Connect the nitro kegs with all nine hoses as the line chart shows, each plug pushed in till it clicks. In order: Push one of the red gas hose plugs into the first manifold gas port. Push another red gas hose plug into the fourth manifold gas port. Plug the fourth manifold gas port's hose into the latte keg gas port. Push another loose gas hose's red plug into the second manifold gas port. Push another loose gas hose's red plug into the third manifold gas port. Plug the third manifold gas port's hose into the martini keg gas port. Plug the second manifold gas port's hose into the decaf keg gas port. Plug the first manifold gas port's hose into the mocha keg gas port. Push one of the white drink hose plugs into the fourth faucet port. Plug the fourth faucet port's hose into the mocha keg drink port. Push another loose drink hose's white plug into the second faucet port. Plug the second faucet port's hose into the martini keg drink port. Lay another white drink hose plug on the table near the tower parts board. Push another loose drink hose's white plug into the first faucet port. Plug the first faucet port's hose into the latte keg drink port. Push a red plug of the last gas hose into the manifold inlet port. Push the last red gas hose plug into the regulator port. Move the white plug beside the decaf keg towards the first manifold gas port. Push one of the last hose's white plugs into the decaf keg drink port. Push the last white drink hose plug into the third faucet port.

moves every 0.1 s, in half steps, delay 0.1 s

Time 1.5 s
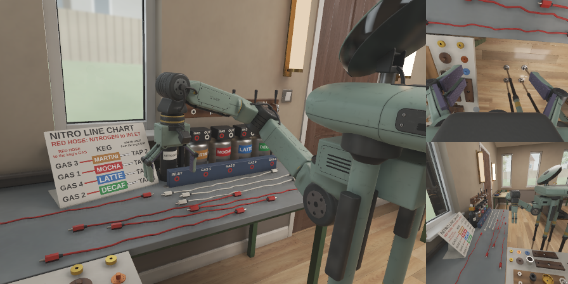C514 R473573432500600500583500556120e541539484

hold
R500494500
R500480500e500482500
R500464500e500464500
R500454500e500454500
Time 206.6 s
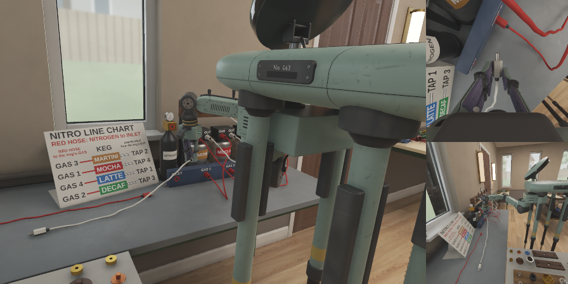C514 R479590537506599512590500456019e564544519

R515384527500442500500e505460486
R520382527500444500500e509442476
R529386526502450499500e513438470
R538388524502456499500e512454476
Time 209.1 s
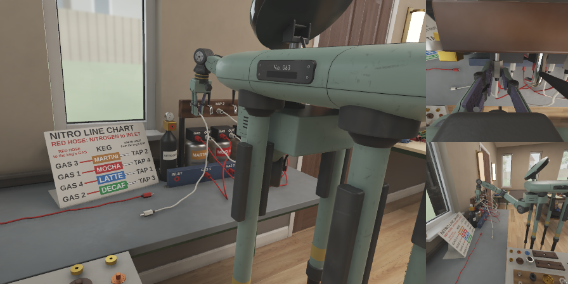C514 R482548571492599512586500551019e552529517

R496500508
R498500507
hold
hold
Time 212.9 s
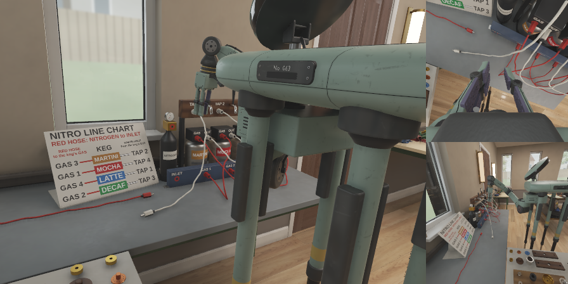C514 R487541523488599509555499584029e572526509

R446554400497434500500e469516523
R440574412497436500500e453538537
R436588423497438500500e444548542
R437596435498442501500e440554540
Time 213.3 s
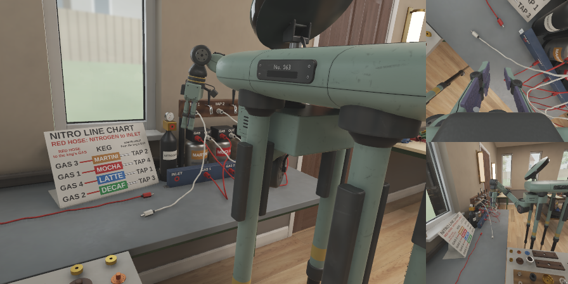C514 R474554500486599501504499600029e562532515

R438602446498446501500e437558536
R441604457498452501500e437560532
R439610461498454501500e436560528
R439608465498456501500
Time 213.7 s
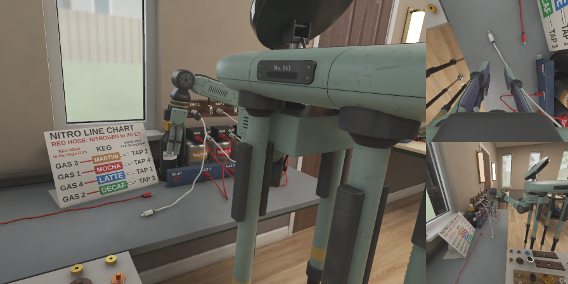C514 R463573490487599496469500595029e552541521

R442610466498456501500
R449610471501460502500e442564513
R458604476501468502500e459554508
R471596481500478500500e468548504
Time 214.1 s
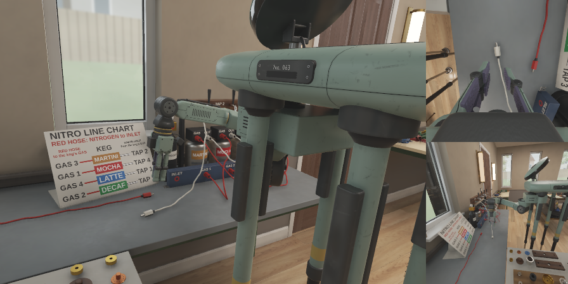C514 R451597483489599492442500581029e538554525

R483584490500488500500e481544501
R492560496500494503500e498534501
R499538498e503518500
R500520500e502512499
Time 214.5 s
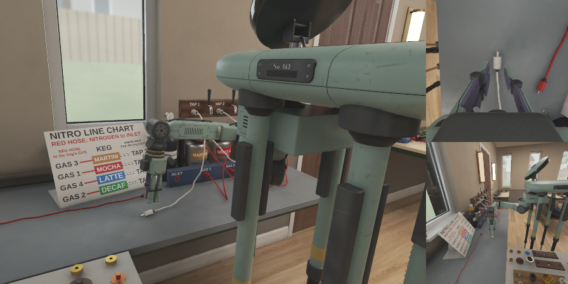C514 R446614480490599490432500574029e534563525

R500510503e498502501
hold
hold
hold
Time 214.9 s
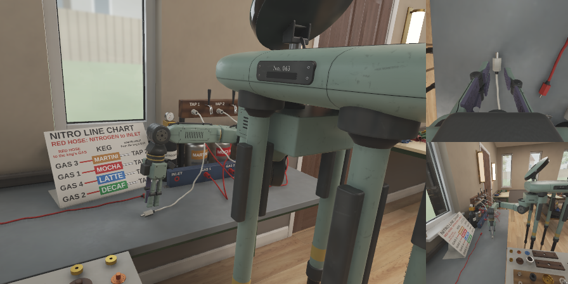C514 R446617480490599490432500574029e534564525

R502512499
R503526500500502500500
R501538502
R501542502500502500500
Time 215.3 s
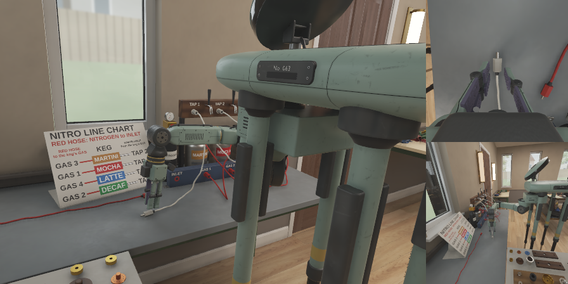C514 R447620480489599490433500574029e535566525

R500536500
R500524500
hold
hold
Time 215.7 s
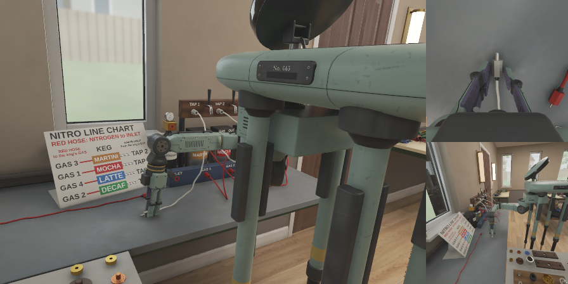C514 R447628480489599490433500575029e535570525

R500502500500500500471
hold
hold
hold
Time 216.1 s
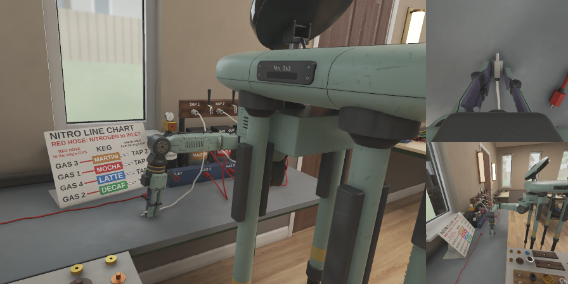C514 R447628480490599490433500575021e535570525

R500502500
hold
hold
hold
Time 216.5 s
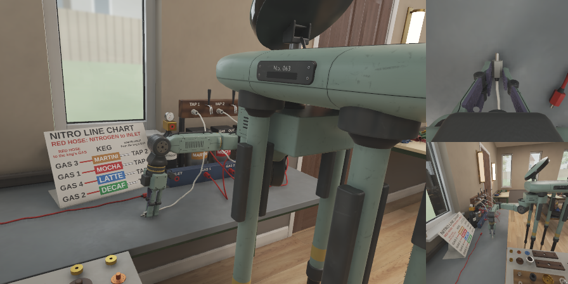C514 R447628480489599490433500575019e535570525

R500500500
R501486502
R504466502500502500500
R513434508501506502500
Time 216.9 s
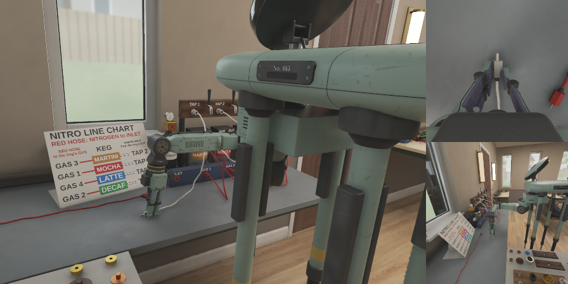C514 R447627480489599490433500575019e535570525

R526412515503510500500
R543404528503516500500e553444498
R559406539504522502500e577444493
R570412545504528502500e589454486
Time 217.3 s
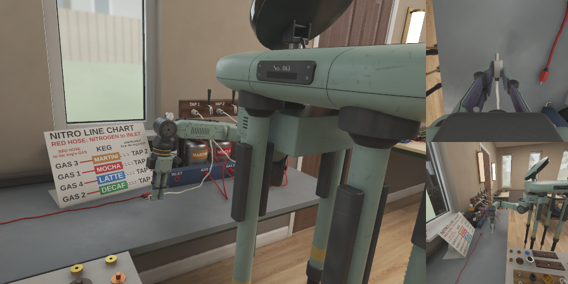C514 R452610484488599493439498580019e542561525

R577414547504530502500e592462479
R577418547504530502500e587464473
R578416549506532501500e589464469
R580416551506530501500e583466464
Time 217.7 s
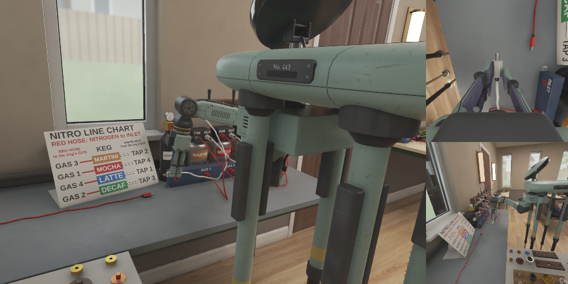C514 R468591494484599499458494590019e562552521

R578418552506530501500e578460457
R580422555506532501500e586440441
R582424557506532501500e582442437
R583430558507530500500e571452435
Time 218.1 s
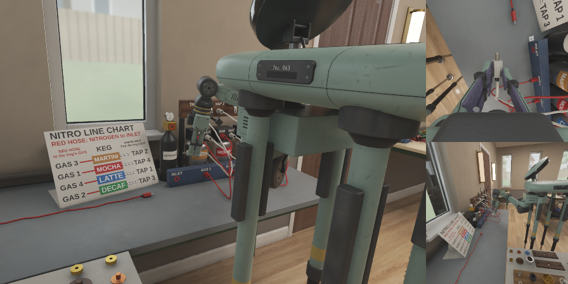C514 R485573505483598507480489597019e580543511

R586434566506530498500e568450427
R587440567506530498500e557460433
R589444571507530500500e545478447
R589452573507530500500e536492458
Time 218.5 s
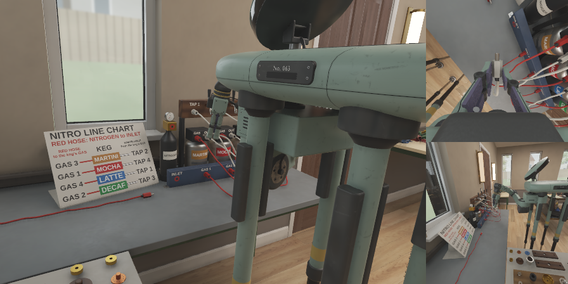C514 R503559518485598515502486599019e595534497

R586460576506528498500e528494467
R588464579506528498500e521494472
R591470582506528498500e517494475
R590474585508528497500e513494480
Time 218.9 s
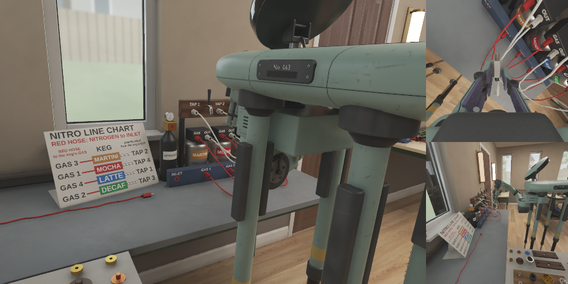C514 R522549535489597521523482596019e602532489

R586476583508526497500e505490486
R587478585506528495500e501488492
R587480585506528495500e496488498
R587484587506526495500e492490503
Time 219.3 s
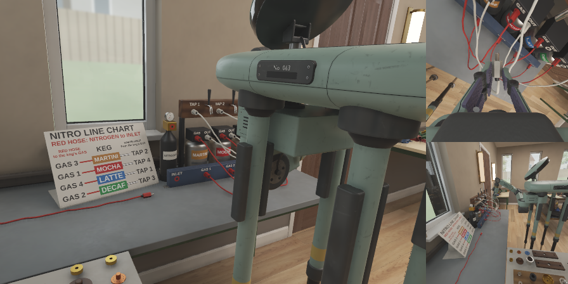C514 R542544553495596526541478588019e603531486

R588492589506526495500e489492508
R581506589506526495500e486498515
R574524590506524495500e485506521
R552560581505518496500e492526523
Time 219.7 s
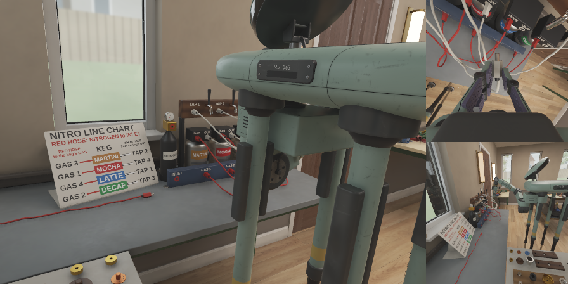C514 R561542571503595530557474578019e601529488

R525590564505512496500e503544520
R502606550506512495500e507552520
R488608541507516492500e503544518
R481602539510530487500
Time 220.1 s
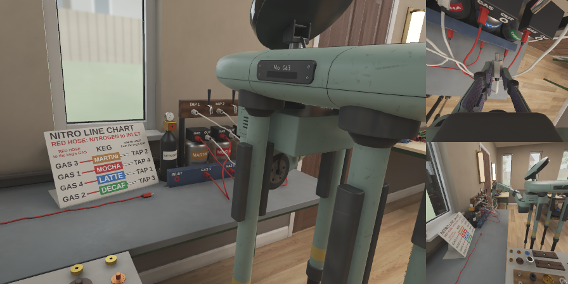C514 R568558586509594532565471570019e601536492

R478586541515540484500
R472560546512534486500
R470534547507522490500
R474516539
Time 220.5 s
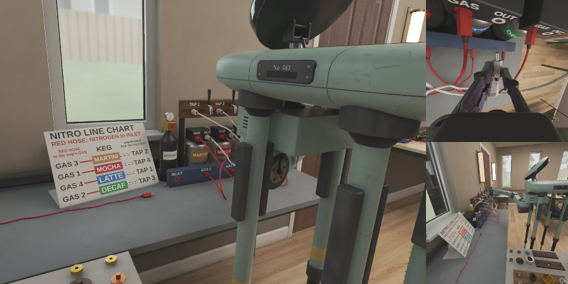C514 R564576594526590535576459550019e596542499

R483504525
R491500514
R494500509
hold
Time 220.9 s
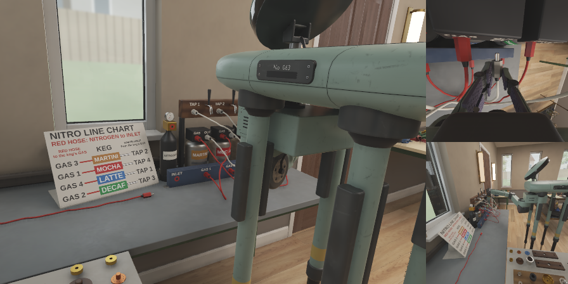C514 R561578601530589535578456545019e590543504

R497500502
R498500501
hold
hold
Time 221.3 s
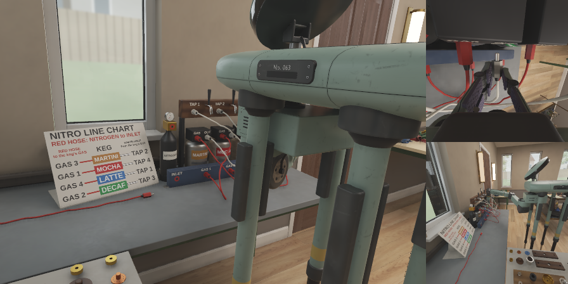C514 R560578601529589535577456546019e589543505

R498500507e494492502
R494498512
R491498514499500498500
R491500514
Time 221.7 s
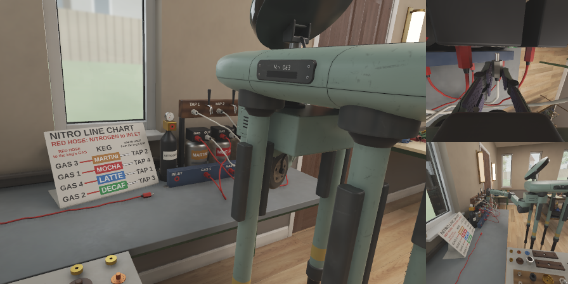C514 R559578603529589535578457546019e588542506

R494500512
R496500511
R494500509
R496500505
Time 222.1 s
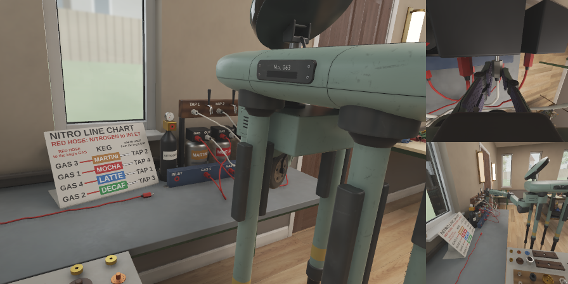C514 R558578606530589534577456546019e585542508

R497500502
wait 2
R495502506503500500500
R494502512
R492502516502498503500
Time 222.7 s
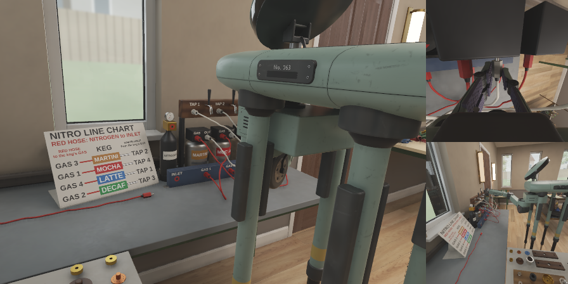C514 R558578606530589535577456545019e584542509

R490502520
R488504521504498502500
R486504525507498502500
R486504525
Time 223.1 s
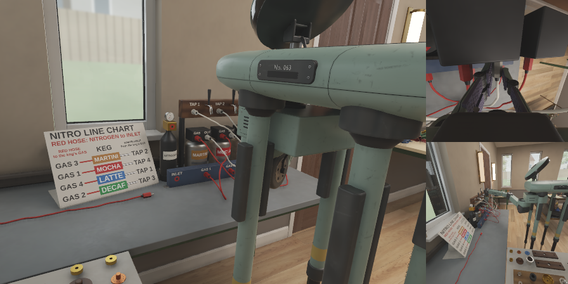C514 R557578608529589535578457546019e582543510

R488504521
R488504521
R490504520
R492504513506498501500
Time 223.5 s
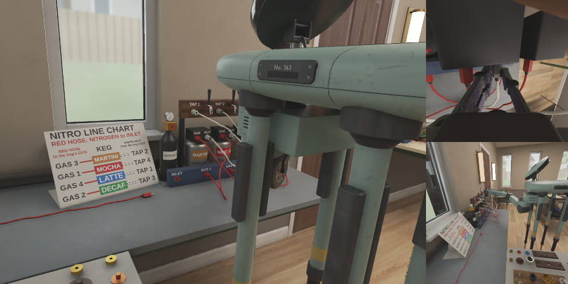C514 R557578608529589534578457546019e581543510

R496502508504500499500
R498502501502500499500
R500500497
R500500497500500500500
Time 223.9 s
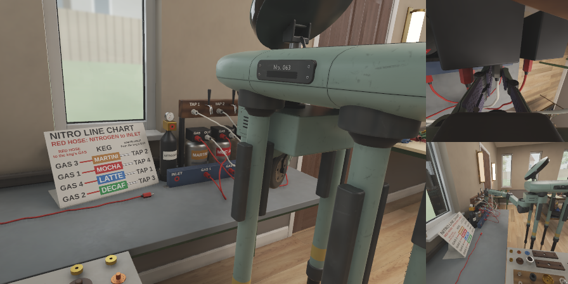C514 R556578608530589534578456545019e582542510

hold
hold
R499500498500500500510
R497498500
R495486494498500501500
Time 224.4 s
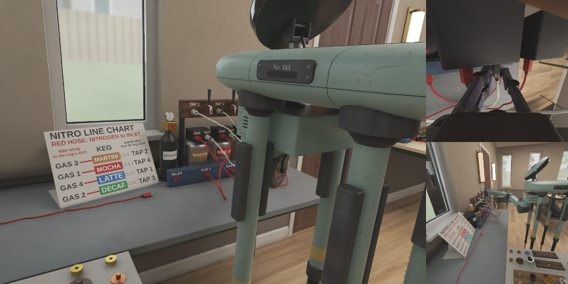C514 R556578608530589534578456545024e582543510

R496474481496500505500e506482491
R510464453490500517500e529480476
R525458427483500527500e550488463
R535452417479506535500e554494458
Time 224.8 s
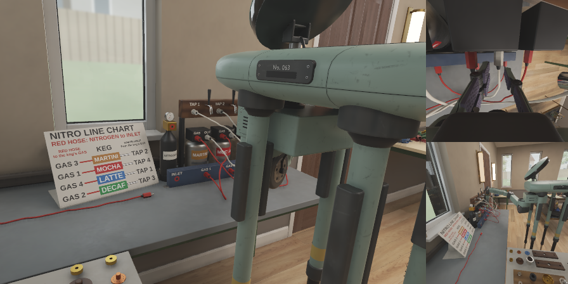C514 R557572601523593530581465547029e584540507

R538440420478512541500e543492464
R522416449482520533500e504472485
R501394477488528524500e465448506
R472392479492536516500e454442509
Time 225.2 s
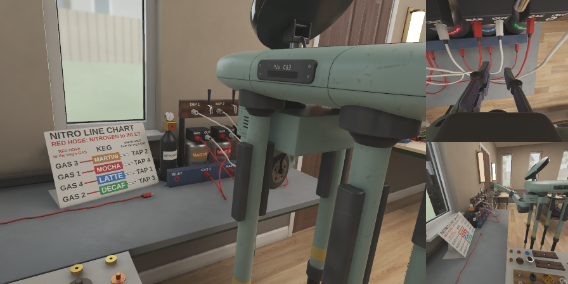C514 R563556587501599517591492541029e592536501

R453402460494542512500e467450499
R436430438497542510500e497464482
R427458422499540508500e517478475
R422478411499538506500e524488472
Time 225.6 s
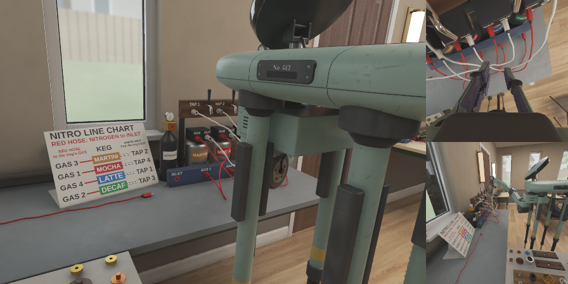C514 R552538577496599514599502512029e586526500

R418490406498536504500e522490476
R419500408498534504500e517492480
R417506405499534506500e513488480
R417512407499532506500e506496491
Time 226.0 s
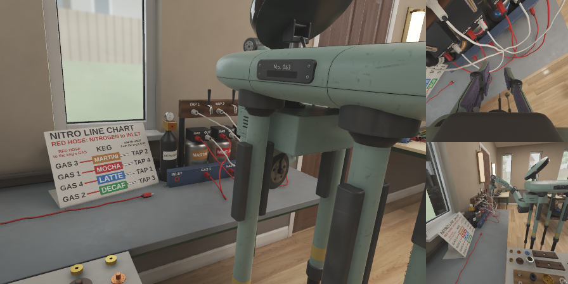C514 R535536557498599516599505485029e591523495

R416518413499530506500
R410528422499530506500
R407534427499530506500e476494518
R406540433498528504500e467490522
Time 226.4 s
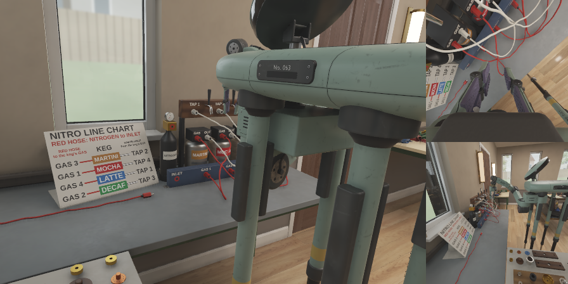C514 R516540539498599517592508462029e591521493

R404550441498526501500e457480522
R400558449497526500500
R401566456496524498500e430502549
R402570468496522498500e418516558
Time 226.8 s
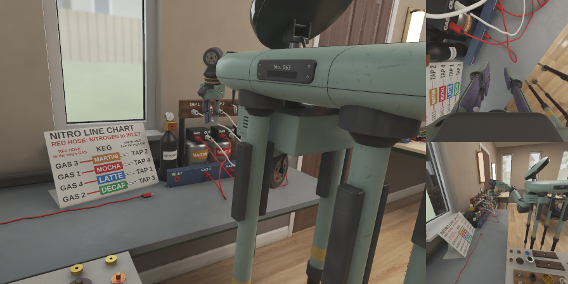C514 R496551527502599516583507444029e581517498

R402576475495520496500e409532565
R403578480495520496500e404532559
R405580483495518496500
R408578483495518496500
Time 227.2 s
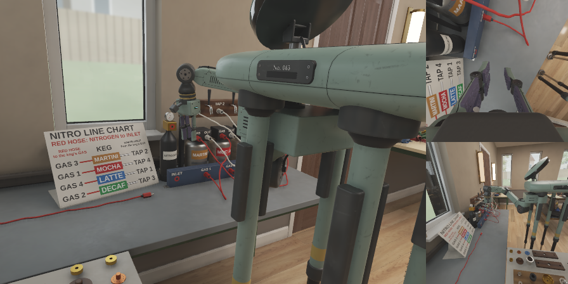C514 R475568522508599511573502432029e562522511

R408578483496518498500
R407580485499518498500
R405582486500518500500
R408580486500518503500e411530511
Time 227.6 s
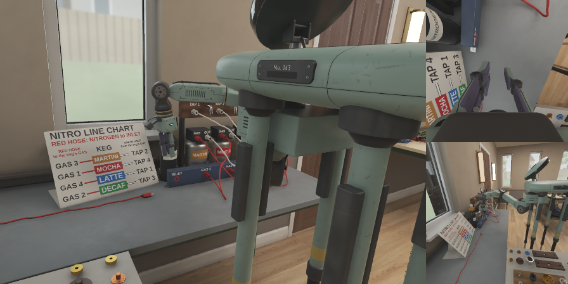C514 R455584518513599508563498423029e540527517

R409582485501518504500
R422584488502516503500
R436584490502512503500
R456580495502508503500
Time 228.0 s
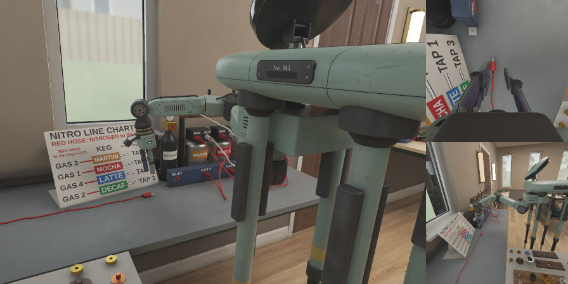C514 R437602515513599506553498415029e521535519

R476572498e475532503
R491552502
R497532502
R500518500
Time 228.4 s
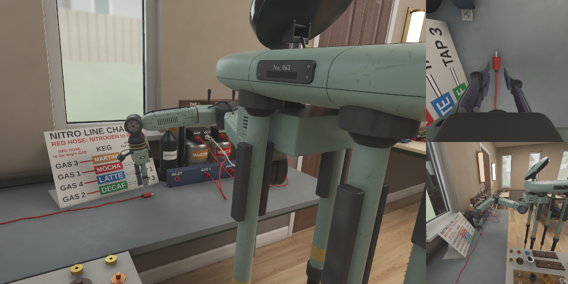C514 R433616514513599507551499414029e514542520

R500510500
hold
hold
hold
R500512500
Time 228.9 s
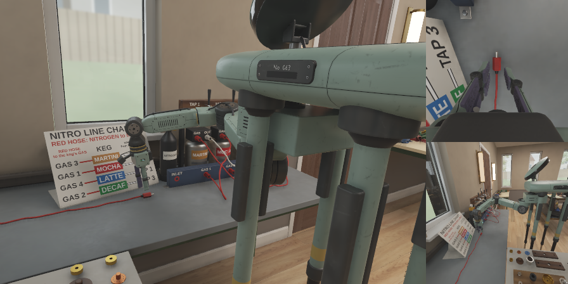C514 R433618514512599507551500414029e514544520

R501526502
R501538502500502500500
R501542502
R500536500e496510501
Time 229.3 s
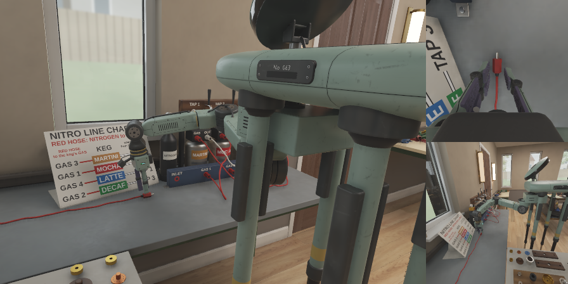C514 R433622514512599507550500414029e514547521

R498524501e494504499
R500512500e497502500
R500504500e501506502
Re501506502
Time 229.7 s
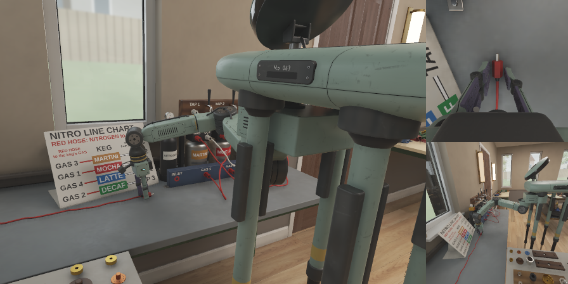C514 R433628514512599507550500413029e513548521

hold
R500502500500500500471
hold
hold
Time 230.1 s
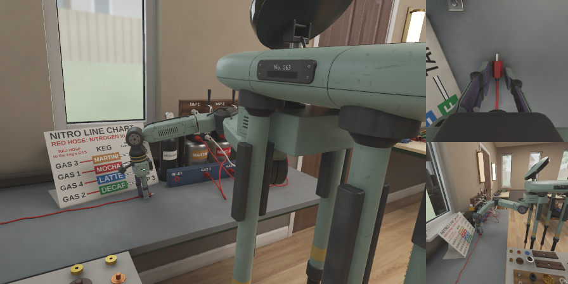C514 R433628514512599507550500414029e513549521

hold
hold
hold
hold
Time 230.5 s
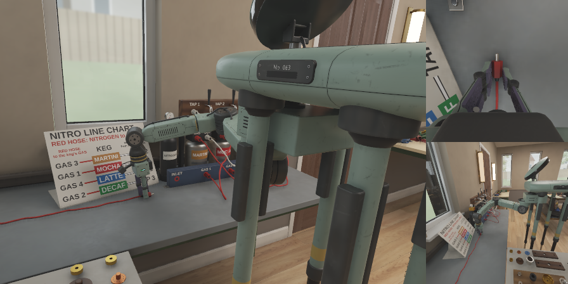C514 R433628515512599507550500413020e513549521

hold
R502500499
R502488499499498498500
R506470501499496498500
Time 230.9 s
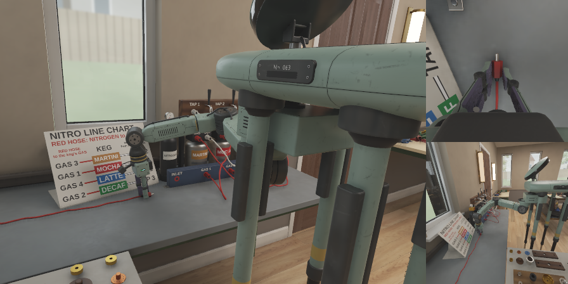C514 R433628514512599507550500413019e514549521

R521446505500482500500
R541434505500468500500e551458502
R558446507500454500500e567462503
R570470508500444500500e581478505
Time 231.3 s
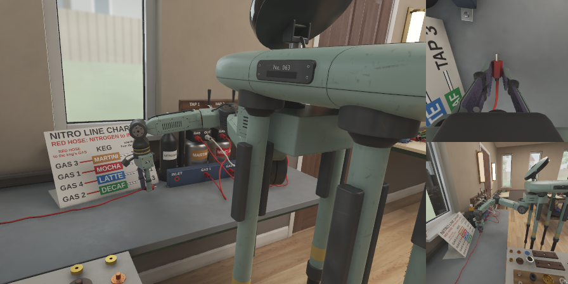C514 R437618515511599508561500421020e519543521

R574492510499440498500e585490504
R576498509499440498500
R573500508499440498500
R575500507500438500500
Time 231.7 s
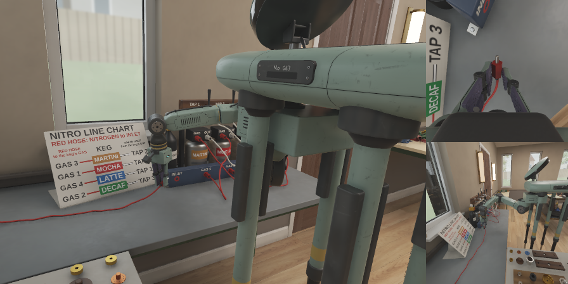C514 R455614517505599513591500459018e543540522

R573500508502440499500e590500488
R570500508500440497500e587500483
R561504512499440498500e579510482
R546512516499440498500e568518484
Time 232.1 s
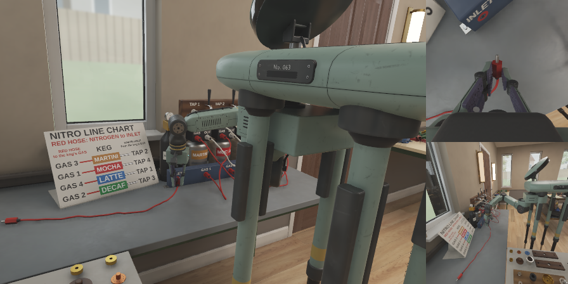C514 R469614519500599515600500498017e558541520

R523522525500438500500e543524491
R501528534500442500500
R483524545500458500500
R474514546502478499500
